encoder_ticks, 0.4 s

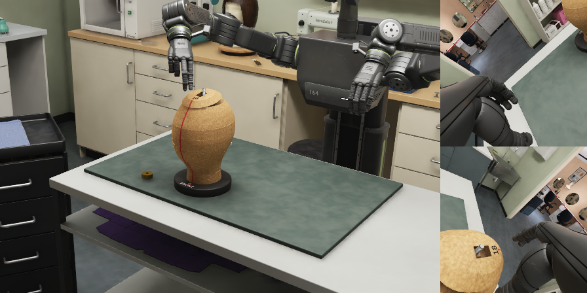R joints 112 18 -99 34 125 -67 -29, 706 -137 1164, 8 9 -99, 72 68 12, 81, tips 13 -11 103, 20 88 105, 5 89 105, -8 33 55, -18 33 50. L joints 143 63 -118 121 -91 75 -123, 471 245 1122, 0 -1 -100, -100 -1 0, 45, tips 13 -10 104, 18 -68 105, 3 -68 106, -11 -69 102, -23 -70 91. Torso joints 674. Base. Camera 1912 843 1591, -76 -54 -36, -59 81 2
3322,2256,920,2432,3465,1287,1719,81,13,-11,103,20,88,105,5,89,105,-8,33,55,-18,33,50,3670,2768,708,3424,1011,2896,644,45,13,-10,104,18,-68,105,3,-68,106,-11,-69,102,-23,-70,91,674,0,0,2048

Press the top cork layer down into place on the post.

3316,2269,876,2474,3485,1342,1732,80,13,-11,103,20,89,105,5,90,105,-9,33,55,-18,32,50,3669,2769,708,3425,1010,2895,644,45,13,-10,104,18,-69,105,3,-69,105,-10,-68,102,-23,-71,91,675,0,0,2048
